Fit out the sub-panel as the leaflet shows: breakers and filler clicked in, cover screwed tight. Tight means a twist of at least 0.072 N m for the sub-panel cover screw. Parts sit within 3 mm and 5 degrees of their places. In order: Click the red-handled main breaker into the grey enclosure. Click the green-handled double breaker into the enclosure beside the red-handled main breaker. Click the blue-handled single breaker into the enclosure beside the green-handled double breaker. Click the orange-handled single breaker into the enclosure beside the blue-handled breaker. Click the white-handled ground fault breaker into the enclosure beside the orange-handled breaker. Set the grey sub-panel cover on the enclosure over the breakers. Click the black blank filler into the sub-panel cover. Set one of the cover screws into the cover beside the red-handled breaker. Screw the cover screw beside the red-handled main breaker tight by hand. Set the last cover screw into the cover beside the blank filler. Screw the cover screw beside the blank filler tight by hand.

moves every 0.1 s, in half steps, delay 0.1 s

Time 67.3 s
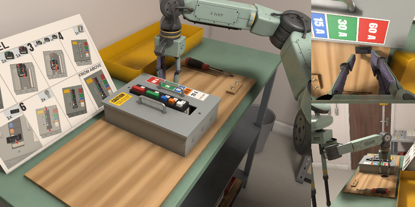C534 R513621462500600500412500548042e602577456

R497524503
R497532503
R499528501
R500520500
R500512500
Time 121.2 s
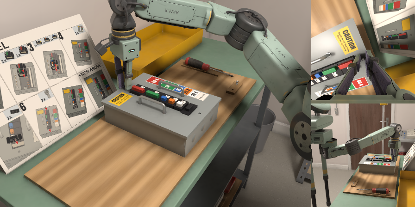C534 R480611439500600500444500583013e567575451

R500500500500500500500
hold
R500500500
hold
hold
R500500500500500500496
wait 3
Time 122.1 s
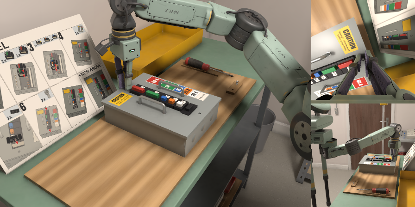C534 R481611438500600500443500582009e567575451

R500500503500526500500
R499500504500572500500
R499500507500606500500e501486496
R499500507500620500500
R501500507500620500500
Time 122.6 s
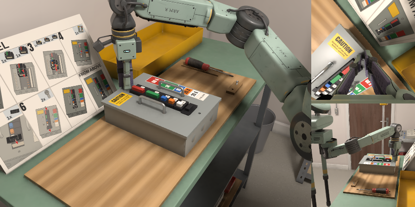C534 R480611439500600500485500599008e567573450

R501500507500620500500
R501500504501568499504
R499500499501476499500
R497500494500406500500
R499500493500380500500
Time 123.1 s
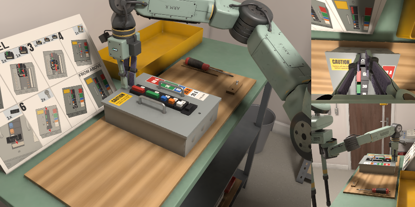C534 R481611440500600500546500589013e568569449

R501500493500378500500
R501500493500380500500
R501500496500406500496
R501500499500450500500
hold
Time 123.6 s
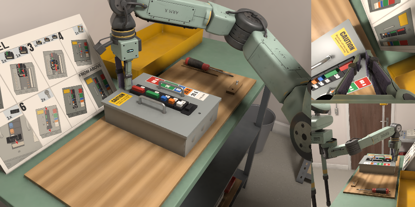C534 R480611439500600500448500586013e567575451

hold
hold
hold
hold
hold
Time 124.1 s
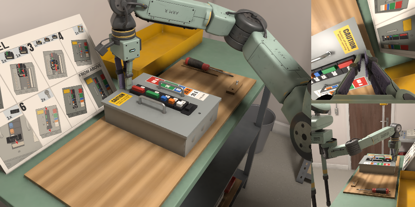C534 R481611439500600500443500582008e567575451

R499500501500526500500
R497500503500574500500
R497500506500608500500
R499500507501618501500
R501500507501618501500
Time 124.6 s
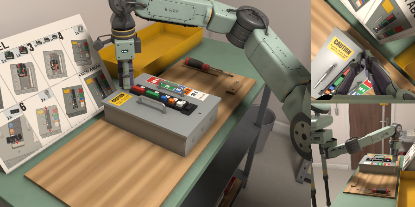C534 R480611439500600499496501600009e567573450

R501500507500618500500
R501500504500568500504
R499500499501476499500
R497500494501406499500
R499502493500382500500
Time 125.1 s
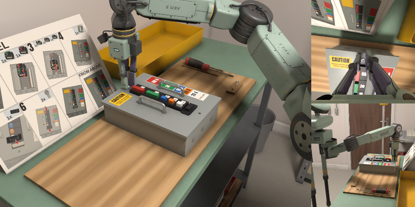C534 R480611440500600500537500593013e569569449

R500500494500378500500
R500500494500380500500
R500500494500408500496
R501500499500454500500
R503500500500488500500
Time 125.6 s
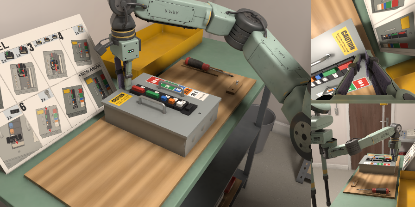C534 R480612439500600500445500583010e567575451

hold
R500500503500516500500
R500500503500546500500
R499500504500568500500
R499500504501572499500
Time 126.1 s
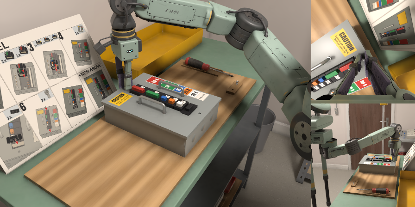C534 R480612439500600500462500592009e567574451

R500500503500542500504
R500500500500484500500
R501500499500442500500
R501500496500426500500
R501500496500442500500
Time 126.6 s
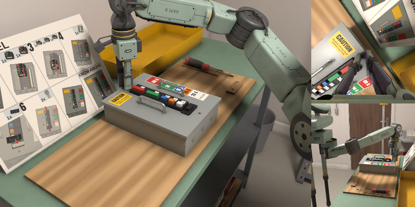C534 R481612439500600500461500592013e567573451

R500500497500470500500
hold
hold
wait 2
R500500500500500500487
hold
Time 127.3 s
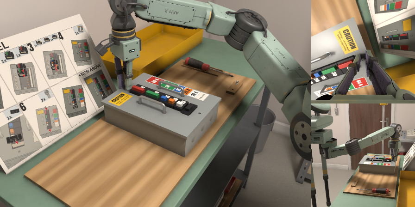C534 R481612439500600500444500583013e567575451

hold
hold
hold
hold
hold
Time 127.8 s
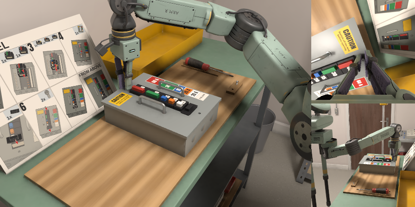C534 R481612438500600500443500582008e567575451

hold
R499500501500512500500
R499498501500534500500
R499498504500554500500e501496499
R499498504500564500500
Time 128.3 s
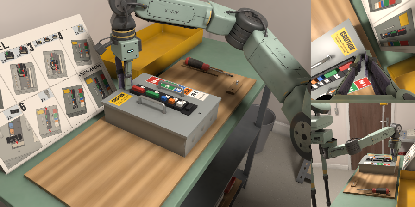C534 R480612439500600500458500591008e567574451

R499498504500562500500
R499498504500560500500
R500498503501558499500
R500498503501554499500
R500498503500552500500
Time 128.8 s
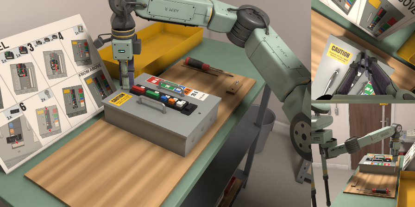C534 R480612440500600500512500599008e567572450

R500498503501550501500
R500498503500546500500
R500498503500542500500
R501498501500536500500
R501498501500530500500
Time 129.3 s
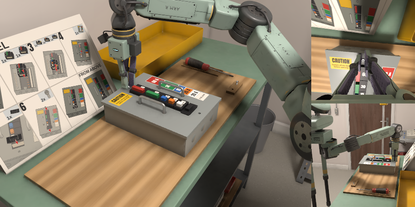C534 R480612440500600500551500586007e568569449

R500498500500520500500
R500498500
hold
hold
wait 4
R500496500500500500510
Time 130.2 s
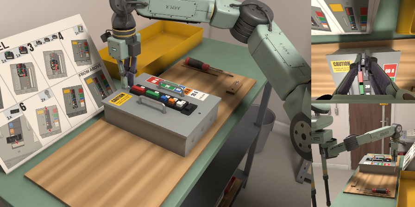C534 R481612441500600500561500579007e569568449

R500494500500500500505
hold
hold
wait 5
R500502500
hold
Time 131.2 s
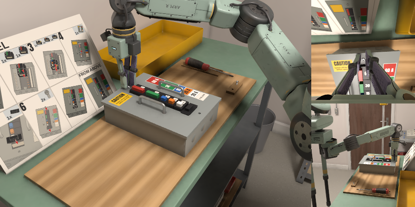C534 R481611441500600500561500579013e569568449

hold
hold
R499500499500466500500
R497502497500432500500
R499502496500418500500
R499500496500418500500
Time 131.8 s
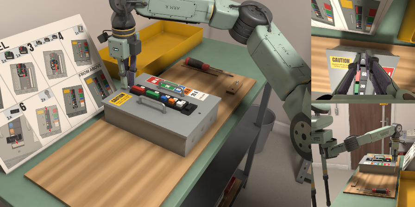C534 R480611440500600500540500592013e568569449

R500500494500416500500
R500502497500422500503
R501502499500450500500
R500500500500480500497
R500500500
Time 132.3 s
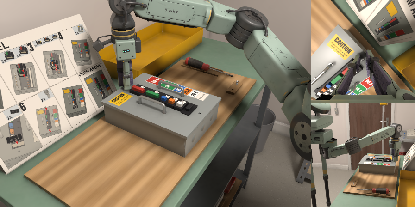C534 R480612439500600500475500597016e567573450

hold
hold
hold
hold
R500500500500502500490
hold
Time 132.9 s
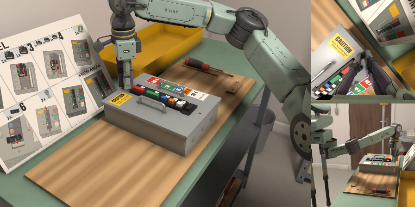C534 R480611439500600500473500596010e567573450

hold
hold
hold
hold
hold
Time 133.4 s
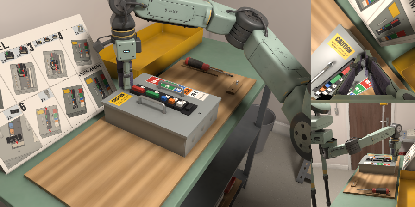C534 R480612439500600499474501597008e567573450

hold
R499500501501506501500
R500500503501520501500
R499500504500532500500
R499500504500542500500
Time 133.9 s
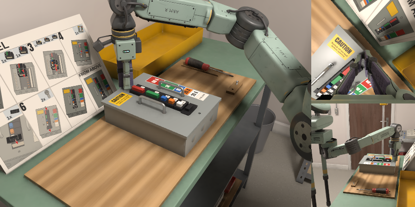C534 R480612439500600500480500598007e567573450

R499500504501544499500
R500500503501542499500
R500500503500538500500
R500500503501532501500
R500500503501522501500
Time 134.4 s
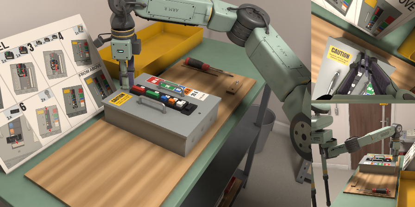C534 R480612440500600499516500599008e568571450

hold
hold
R500498500500500500510
R500496500500500500505
hold
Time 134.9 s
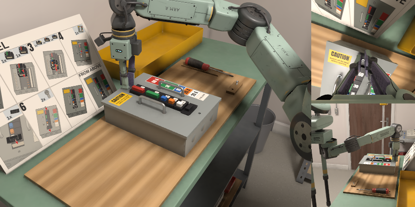C534 R480612440500600500525500597009e568570450

hold
R500500500
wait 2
R500492500
R500482500500500500507
R504466501
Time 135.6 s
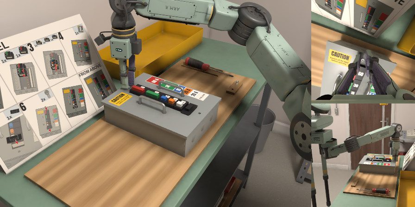C534 R480611440500600500525500597013e568570449

R514454503500502500500
R543458514500504500500
R572470523500508500500
R604484534500512500500e599500522
R622494538499512499500
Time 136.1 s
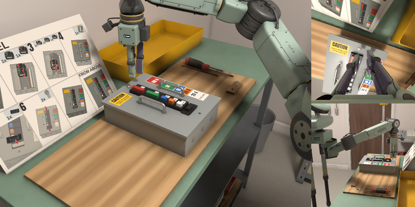C534 R489601443499600500528500596020e576565450

R630500541499512499500
R633502541500514497500
R630502541500514497500
R629502540499512499500
R630512541499512499500e624514473
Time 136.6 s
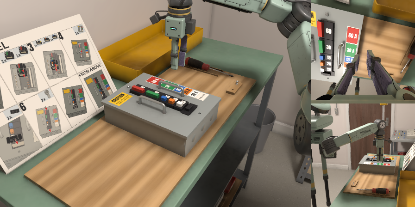C534 R522601453499600501540500592020e608568452

R630524541499514499500e623504458
R630544541499514499500e618518454
R630560541499514499500e618524445
R626566540500512497500e606518438
R613562536500512497500e587520443
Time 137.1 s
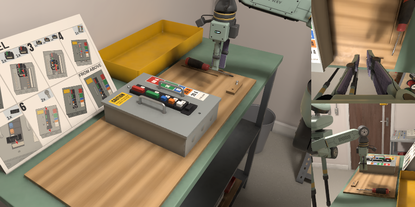C534 R556609464499600500550501586020e641573442

R588548528e563528458
R558532518500506500500
R526514508
R507504501
hold
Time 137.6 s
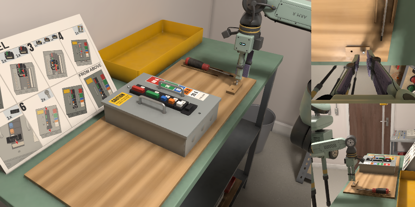C534 R576620471499600500556500583020e656578432

hold
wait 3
R500510503
R500522503
R500526503
R499522501
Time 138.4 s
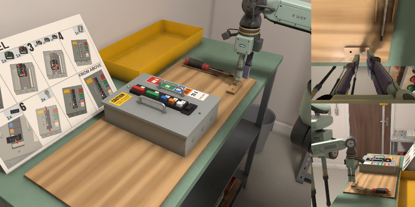C534 R576622471500600500556500583020e656579432

R500514500
R500508500
hold
hold
R500500500500500500487
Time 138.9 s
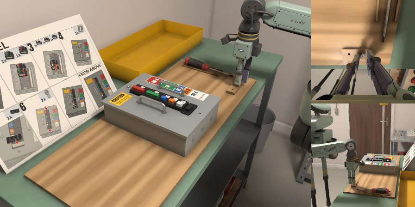C534 R576626471500600500556500583020e656581432

hold
hold
hold
hold
hold
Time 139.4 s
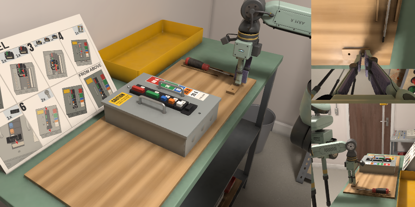C534 R576626471500600500556500583008e656581432

hold
hold
R500490500
R500478500
R500458500
R497442497
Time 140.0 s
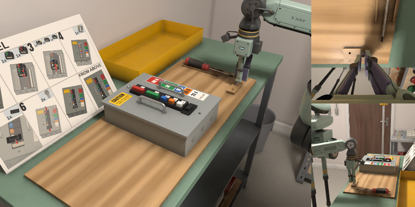C534 R576623471500600500556500583008e656580432

R490432485500502500500
R478430465500506500500
R457438435500510500500
R438456409499512499500
R427474392499516499500e463474520
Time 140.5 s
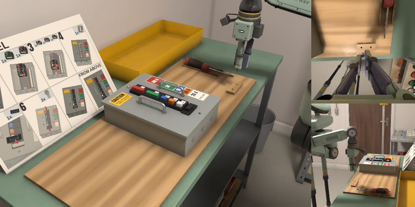C534 R570606461500600500560500580008e652570431

R424490386500518500500e458490531
R425500388499516501500e448496539
R424502383499516501500e431498547
R424500386497518500500e416500554
R425502388497518500500e400500553
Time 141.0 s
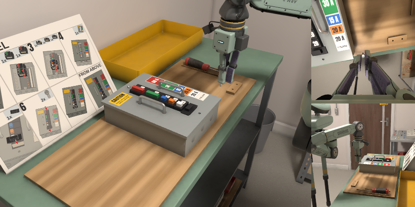C534 R550604431500600501572499570008e639565439

R425502388499516501500e389496548
R431502396499514501500e394480528
R447504420499512501500e415484518
R466506449499508501500e438502518
R483508478e466512514
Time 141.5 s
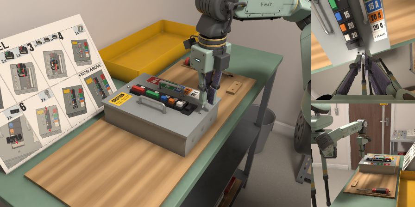C534 R534604406501600501580499560008e613561448

R493508493
R499504499
R500500500499500501500
R500500500
hold
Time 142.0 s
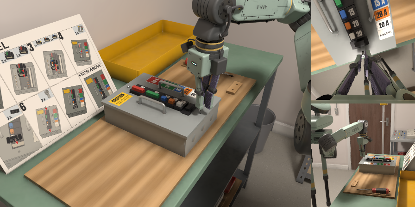C534 R533605405500600500581500559008e609563449

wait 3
R500502500
R500508500
R499510501
R499510501
R500510500
